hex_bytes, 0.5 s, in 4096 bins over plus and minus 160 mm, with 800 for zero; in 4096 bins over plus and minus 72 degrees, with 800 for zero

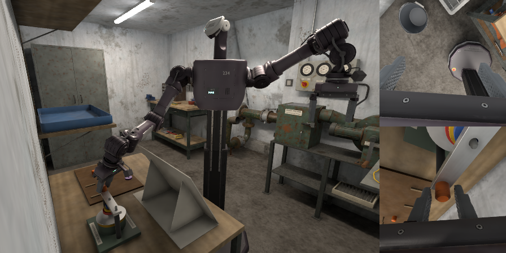R -350 441 712, -40 90 16, -37 0 -93, 34. L 490 144 671, 0 100 0, -99 0 12, 110. Base. Camera 1410, 0 25 97, 100 0 0

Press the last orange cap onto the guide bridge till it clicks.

7F180480F800800800B0E800800800800800800000800800800
